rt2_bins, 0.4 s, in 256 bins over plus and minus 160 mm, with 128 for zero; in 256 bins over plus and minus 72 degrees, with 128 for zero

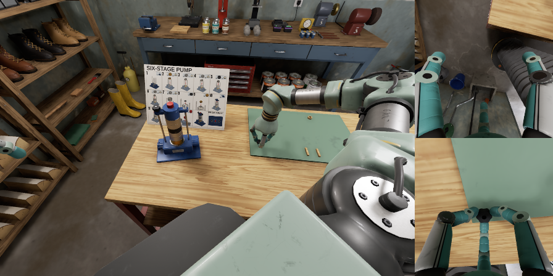R 367 -533 53, 0 0 -100, -98 -20 0, 23, tips 0 -19 146, 18 11 146, -15 10 146. L 439 214 395, 0 0 -100, 0 -100 0, 142, tips 0 82 147, 71 -41 147, -71 -41 147. Base. Head -35 48. Camera 90 -47 640, 55 -38 -74, -57 -82 0

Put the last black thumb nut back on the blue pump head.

0 150 158 178 128 127 161 241 128 128 128 128 128 128 128 128 128 128 128 128 128 128 128 0 128 128 128 128 128 128 128 128 128 128 128 128 128 128
